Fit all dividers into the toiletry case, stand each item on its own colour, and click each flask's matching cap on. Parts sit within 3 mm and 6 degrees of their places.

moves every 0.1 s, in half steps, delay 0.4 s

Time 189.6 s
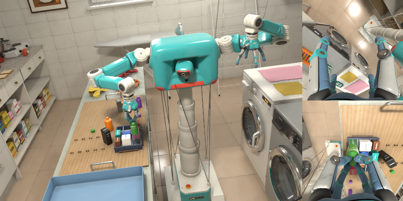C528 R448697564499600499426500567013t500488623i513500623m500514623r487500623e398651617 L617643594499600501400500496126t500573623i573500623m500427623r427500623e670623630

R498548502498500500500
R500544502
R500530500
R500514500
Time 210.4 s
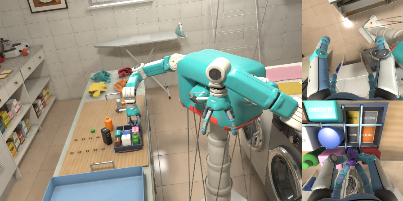C528 R446722592499600501567500574022t500482623i517500623m500518623r482500623e461668662 L542643454500600501445499584126t500573623i573500623m500427623r427500623e600623426

R500494502r499500500
R500474510
R497454523t500496500i504500500m500504500r496500500
R492456557t500491500i509500500m500509500r491500500
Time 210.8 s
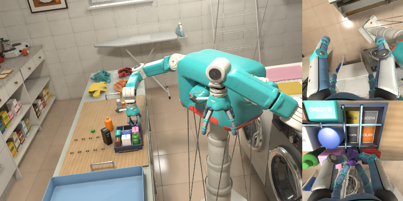C528 R446722592499600501567500574024t500482623i518500623m500518623r482500623e461668662 L542643454500600501445499584126t500573623i573500623m500427623r427500623e600623426

R489466589i509500500
R488480603
R485492606500502500500
R485498606
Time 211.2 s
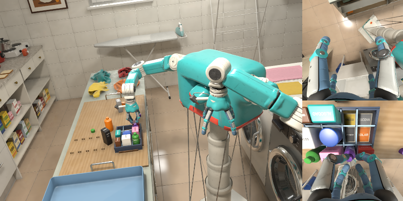C528 R445715598499600501567500574031t500477623i521500623m500522623r478500623e462660668 L542644454500600501445499584126t500573623i573500623m500427623r427500623e600623426

R485498608
R487496607500500498500
R487496605
R482496604
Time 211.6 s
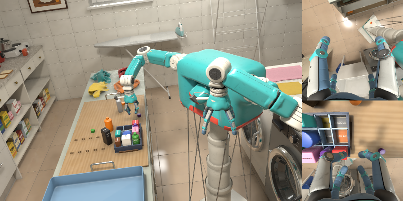C528 R442713621499600501568500573041t500473623i528500623m500527623r473500623e474639682 L542643454500600501445499584126t500573623i573500623m500427623r427500623e600623426

R481496607500502502500
R482496611
R486498610
R487498605
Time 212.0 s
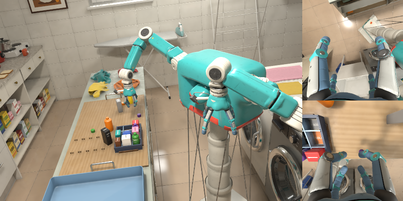C528 R439713644501600501568499574041t500473623i528500623m500527623r473500623e479609676 L542644454500600501445499584126t500573623i573500623m500427623r427500623e600623426

R487498605
R487498605
R487500605
R488502601
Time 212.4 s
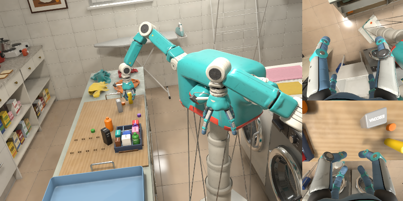C528 R435712667500600500569500573041t500473623i528500623m500527623r473500623e482604675 L542643455500600501446499584126t500573623i573500623m500427623r427500623e600623426

R489504590
R492508567
R495510542
R498508521
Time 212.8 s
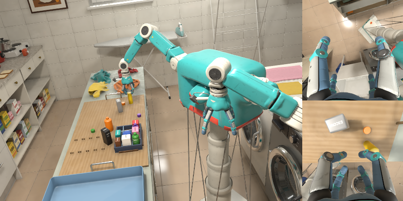C528 R432713690501600500569500573041t500473623i528500623m500527623r473500623e482609679 L542643454500600501445499584126t500573623i573500623m500427623r427500623e600623426

hold
R502498500
hold
R500498500500502500500
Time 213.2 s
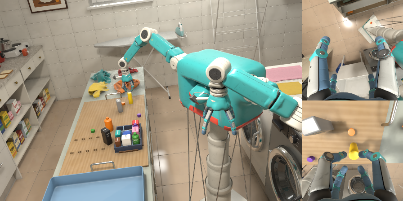C528 R430715700501600500569500573041t500473623i528500623m500527623r473500623e482614681 L542643454500600501445499584126t500573623i573500623m500427623r427500623e600623426

R500498500
hold
hold
R500506500
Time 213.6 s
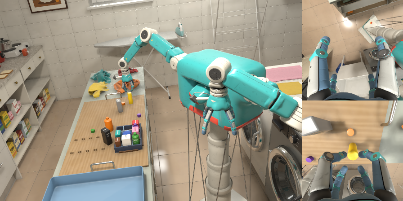C528 R430715700501600500569500572041t500473623i528500623m500527623r473500623e482614681 L542643454500600501445499584126t500573623i573500623m500427623r427500623e600623426

R500524500
R498536500500500498500t500505500i495500500m500495500r504500500
R498534502
R500522502t500505500i495500500m500495500r504500500
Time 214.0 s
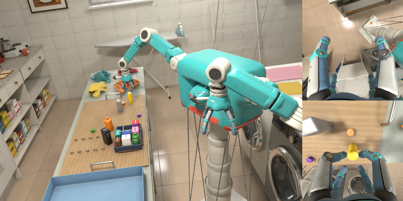C528 R430715700501600500569500572041t500473623i528500623m500527623r473500623e481615681 L542643454500600501445499584126t500573623i573500623m500427623r427500623e600623426

R502508500t500505500i495500500m500495500r504500500
Rt500505500i495500500m500495500r504500500
Rt500503500i495500500m500499500r504500500
Rt500500499i500500499r504500500
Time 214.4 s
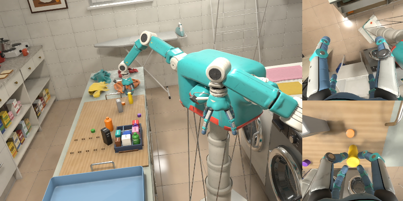C528 R430723701502600500569499572032t500477623i524500623m500523623r476500623e480621683 L542643455500600501445499584126t500573623i573500623m500427623r427500623e600623426

Rt500505498i494500498m500493498r504500499
Rt500510496i487500494m500485494r511500495
Rt500514494i481500491m500480491r516500492
Rt500511496i485500494m500484493r513500494
